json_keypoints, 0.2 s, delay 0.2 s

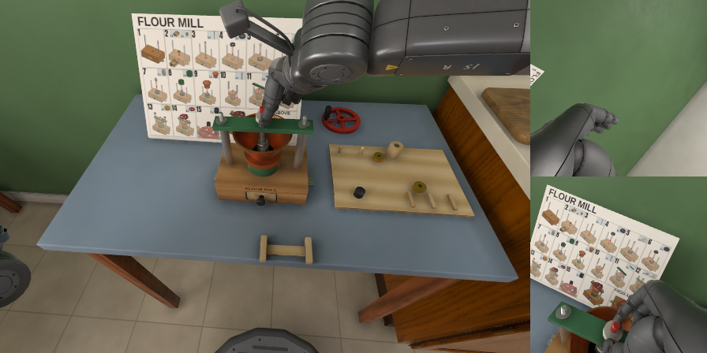R 507 32 1001, 1 33 -94, 100 -1 1, 12, tips 16 27 124, 15 62 126, 7 45 63, -10 43 56, -22 42 51. L 309 442 1122, 0 0 100, -97 -26 0, 96, tips 15 11 123, 21 -104 125, 4 -105 125, -12 -105 122, -28 -103 103. Base. Head 4 45. Camera 132 7 1291, 62 4 -79, 6 -100 -1
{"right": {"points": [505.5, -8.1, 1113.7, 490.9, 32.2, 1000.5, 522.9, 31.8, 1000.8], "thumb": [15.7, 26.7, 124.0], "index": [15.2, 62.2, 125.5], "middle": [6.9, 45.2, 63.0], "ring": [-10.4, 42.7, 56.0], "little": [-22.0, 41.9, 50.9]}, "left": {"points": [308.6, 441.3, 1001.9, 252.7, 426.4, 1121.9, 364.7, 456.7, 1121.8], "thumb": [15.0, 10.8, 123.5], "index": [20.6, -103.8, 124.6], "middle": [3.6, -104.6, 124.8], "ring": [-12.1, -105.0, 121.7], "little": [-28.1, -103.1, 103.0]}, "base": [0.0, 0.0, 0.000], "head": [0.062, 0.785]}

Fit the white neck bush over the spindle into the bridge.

{"right": {"points": [503.5, -7.3, 1112.7, 495.0, 32.9, 999.5, 515.0, 32.7, 999.7], "thumb": [17.9, 44.7, 119.0], "index": [17.8, 46.1, 120.0], "middle": [6.9, 45.2, 62.9], "ring": [-10.6, 43.0, 55.9], "little": [-21.6, 41.9, 50.8]}, "left": {"points": [308.6, 441.1, 1002.0, 252.5, 426.2, 1122.0, 364.5, 456.4, 1122.0], "thumb": [15.3, 10.6, 123.5], "index": [20.9, -104.2, 124.3], "middle": [3.6, -105.2, 125.0], "little": [-28.0, -102.9, 103.7]}, "base": [0.0, -0.1, 0.000]}
